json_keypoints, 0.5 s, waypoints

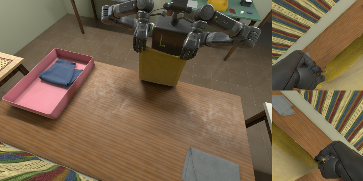R 431 -133 374, 0 0 -100, 99 15 0, 0, tips 8 60 114, 21 51 125, 3 67 129, -12 81 122, -27 83 109. L 429 102 375, 0 0 -100, -99 10 0, 0, tips 19 -38 125, 21 -53 126, 3 -50 127, -13 -47 121, -28 -49 109. Base. Camera 1068 21 870, -55 -16 -82, -31 95 2
{"right": {"points": [430.1, -132.8, 494.3, 420.8, -134.6, 374.3, 440.6, -131.6, 374.4], "thumb": [7.8, 60.0, 114.3], "index": [21.3, 51.2, 124.7], "middle": [3.2, 66.8, 129.4], "ring": [-12.5, 80.5, 121.5], "little": [-27.1, 83.0, 108.9]}, "left": {"points": [428.9, 102.4, 494.7, 419.2, 102.8, 374.7, 439.1, 100.8, 374.8], "thumb": [19.4, -37.7, 125.1], "index": [21.2, -53.1, 126.5], "middle": [2.9, -49.8, 127.1], "ring": [-12.5, -46.6, 121.3], "little": [-27.9, -48.8, 109.1]}, "base": [0.0, 0.0, 0.000]}

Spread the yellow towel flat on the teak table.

{"right": {"points": [456.5, -134.3, 455.8, 447.2, -136.2, 335.8, 467.0, -133.2, 335.9], "thumb": [22.0, 81.4, 97.0], "index": [19.1, 28.4, 112.9], "middle": [4.0, 54.1, 125.0], "ring": [-12.5, 80.6, 121.5], "little": [-27.0, 83.0, 108.9]}, "left": {"points": [455.0, 103.3, 455.7, 445.2, 103.9, 335.7, 465.1, 101.9, 335.8], "thumb": [21.8, -84.3, 97.0], "index": [18.2, -23.3, 111.2], "middle": [5.7, -34.0, 117.7], "ring": [-12.5, -46.5, 121.2], "little": [-27.8, -48.7, 109.1]}, "base": [-0.2, -0.1, -0.001]}
